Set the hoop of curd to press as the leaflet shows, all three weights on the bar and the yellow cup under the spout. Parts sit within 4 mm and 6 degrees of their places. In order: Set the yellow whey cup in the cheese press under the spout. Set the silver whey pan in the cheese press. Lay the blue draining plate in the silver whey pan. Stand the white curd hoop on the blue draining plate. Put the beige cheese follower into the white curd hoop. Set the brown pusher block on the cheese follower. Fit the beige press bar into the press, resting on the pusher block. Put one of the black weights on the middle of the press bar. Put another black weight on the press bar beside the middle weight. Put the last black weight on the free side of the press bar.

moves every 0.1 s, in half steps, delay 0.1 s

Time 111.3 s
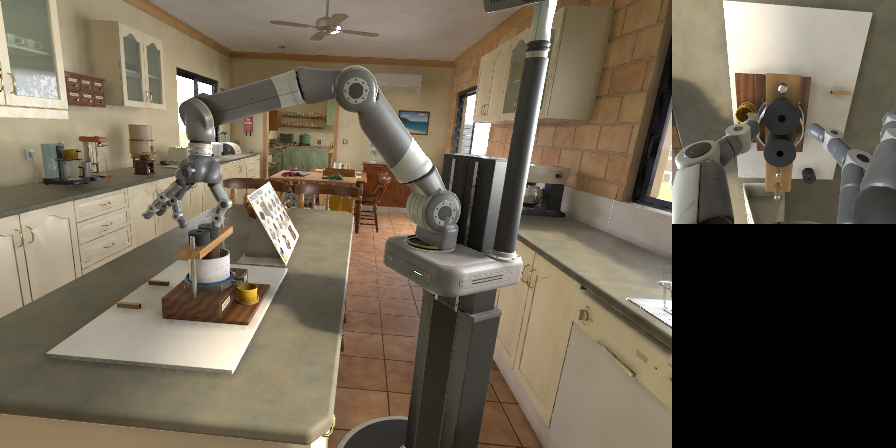C514 R411562496498600493400498507066t500455675i530624657m500544678r470625657e510474495

R472476595508492499500
R469492602508490499500
R469498602510490498500
R469506602510490498500
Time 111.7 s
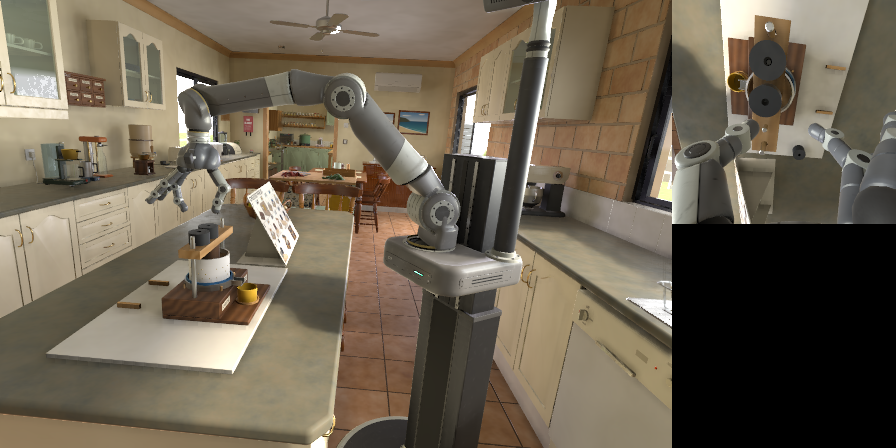C514 R405557516499600498400499500067t500454675i530625657m500544678r470624657e504478501

R470510600510490501500
R472512602510490501500
R472516602510490501500
R470526598510490501500
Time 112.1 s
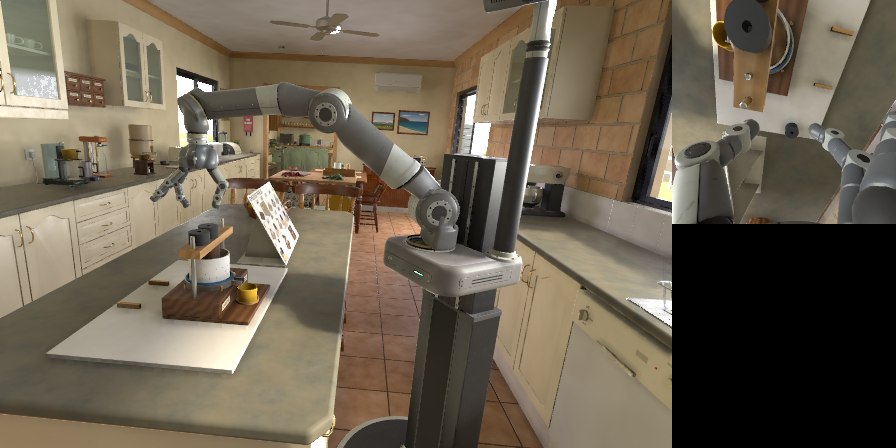C514 R398559539499600505400500492067t500454675i530625657m500544678r470624657e495487510

R471534596512492502500
R472544592510492503500
R475554586510490503500
R477568577510490503500
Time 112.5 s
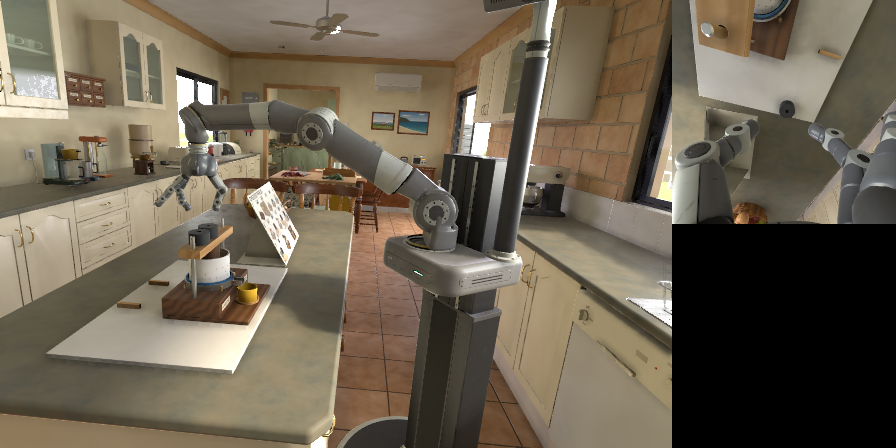C514 R391567560498599512401500485067t500454675i530625657m500544678r470624657e487499520

R479580566510490503500
R483590551510490503500
R486596538510490503500
R491600523510490503500
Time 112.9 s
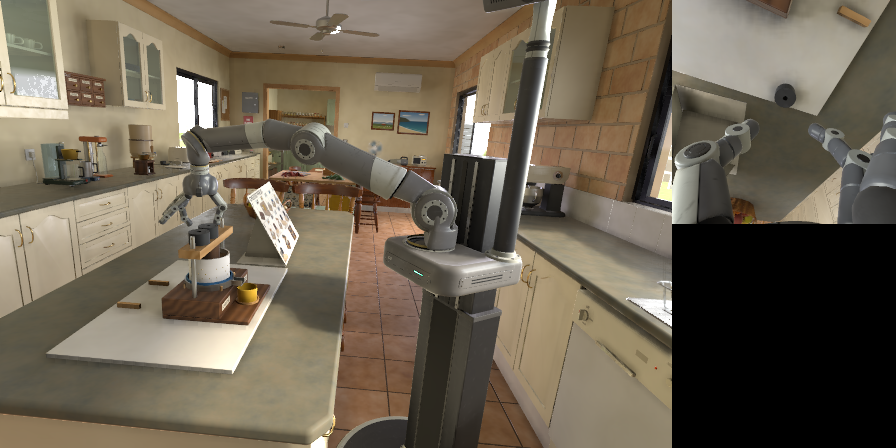C514 R387585574496598519403500478067t500454675i530625657m500544678r470624657e483510526

R494596513510490503500
R496580505507492504500
R497558500
R500534497
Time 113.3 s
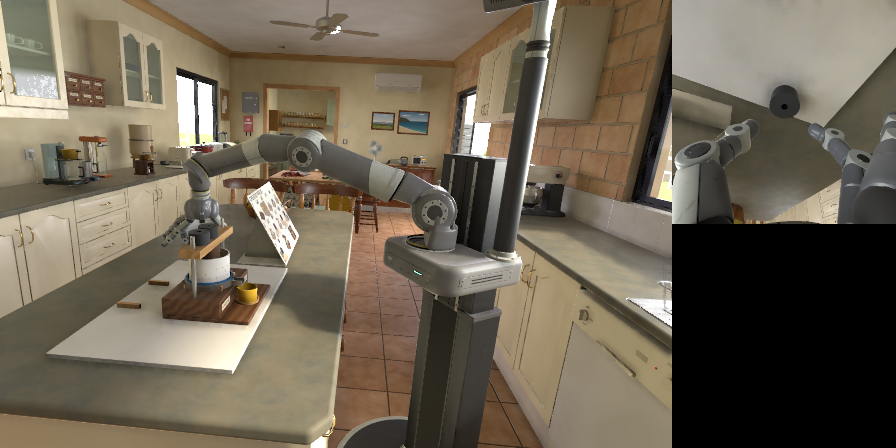C514 R386605577493597524404501472067t500454675i530625657m500544678r470624657e481515526

R500514497
hold
hold
hold
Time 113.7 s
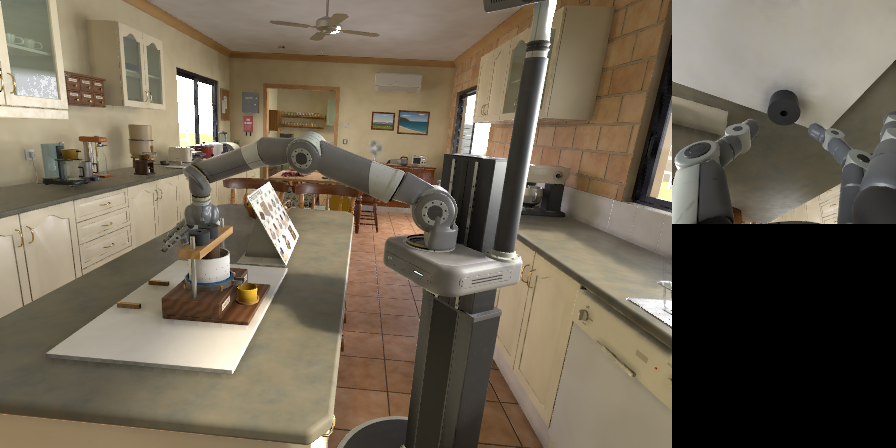C514 R386608577493597524404500471067t500454675i530625657m500544678r470624657e480516525

R500502500
R500512500
R500524500
R500538500
R501548498
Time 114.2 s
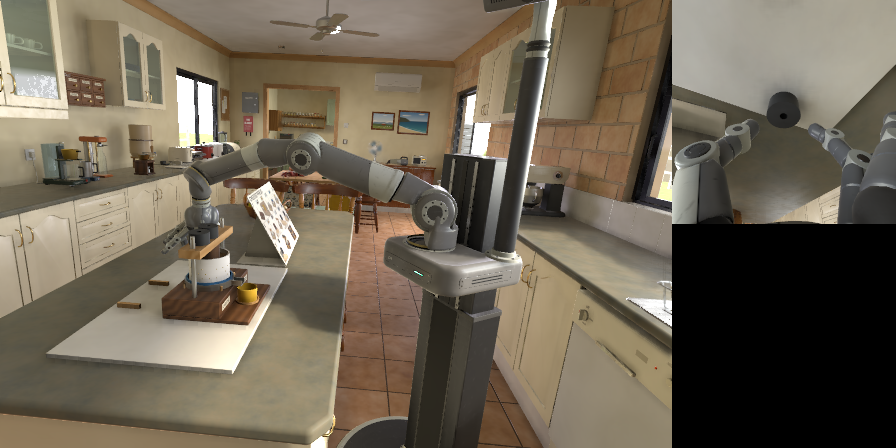C514 R386610577493597524404500472067t500454675i530625657m500544678r470624657e480518526

R501542498
R500528500
R500514500
hold
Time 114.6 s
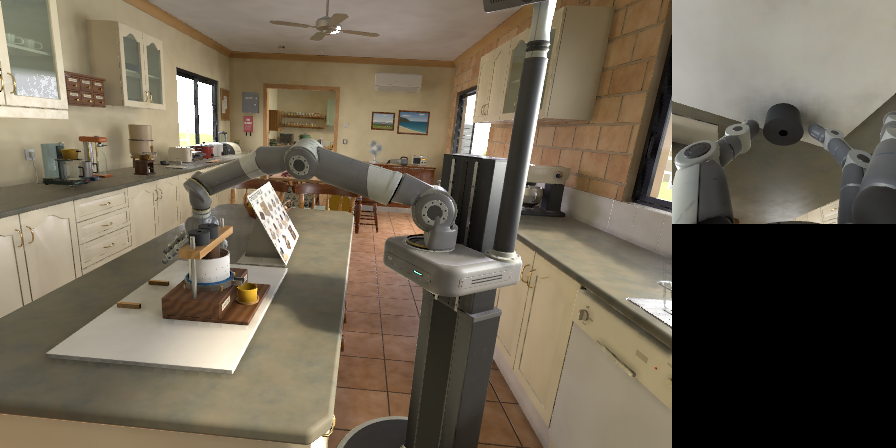C514 R386619577493597525404500472067t500454675i530625657m500544678r470624657e478522526

hold
Rt500504500m500496500
Rt500512500m500488500
Rm500488500
Rt500512500m500488500
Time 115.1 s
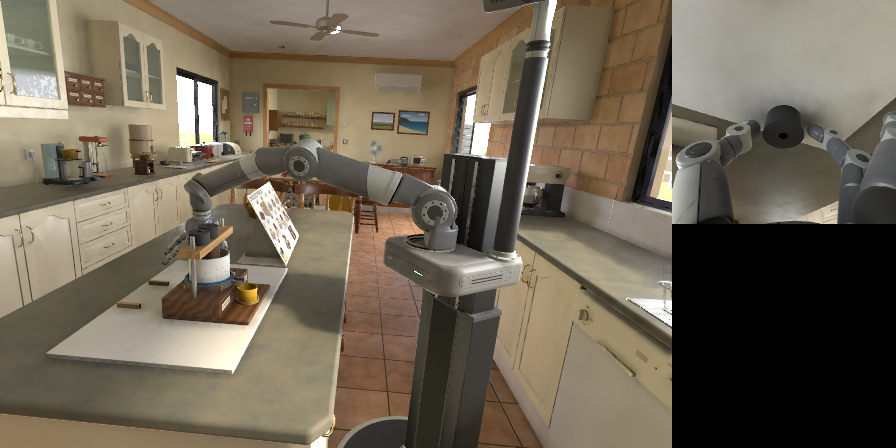C514 R386620577493597524404500472060t500457676i530625657m500541678r470624657e478522526

Rt500502500i500499501m500496499r500499501
Rt500510497i500495505m500484495r500495504
Rt500519494i500493506m500470489r500493506
Rt500523493i500493506m500465487r500492506
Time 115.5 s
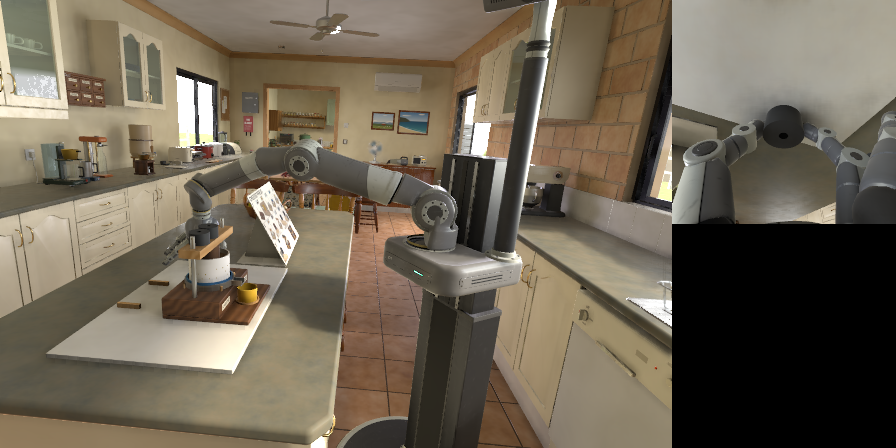C514 R386620577493597524404500472047t500463676i530622659m500534678r470622659e478522526

Rt500525492i500492506m500464486r500492506
Ri500492506r500492506
Ri500492506r500492505
Ri500492505r500492505
